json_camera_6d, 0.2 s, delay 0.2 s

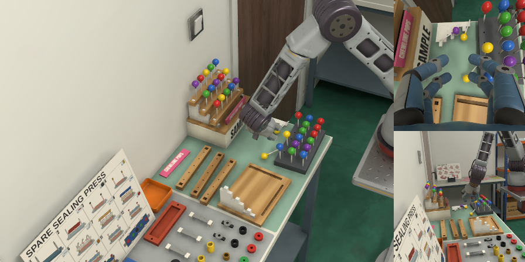R 235 -4 1784, 24 16 96, 90 34 -28, 32, tips 18 -25 146, 18 23 146, -18 24 146, -18 -23 146. Base. Camera 1350, -7 -73 -68
{"arm": {"position": [0.235, -0.004, 1.784], "rotation": [0.369, -0.927, 0.060, 0.898, 0.339, -0.280], "gripper": 0.032, "thumb": [0.018, -0.025, 0.146], "index": [0.018, 0.023, 0.146], "middle": [-0.018, 0.024, 0.146], "ring": [-0.018, -0.023, 0.146]}, "base": [0.000, 0.000, 0.000]}

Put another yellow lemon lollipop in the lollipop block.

{"arm": {"position": [0.282, -0.054, 1.854], "rotation": [0.273, -0.959, -0.078, 0.916, 0.284, -0.285], "gripper": 0.035, "thumb": [0.018, -0.026, 0.147], "index": [0.018, 0.025, 0.147], "middle": [-0.018, 0.026, 0.147], "ring": [-0.018, -0.025, 0.147]}, "base": [0.000, 0.000, 0.000]}
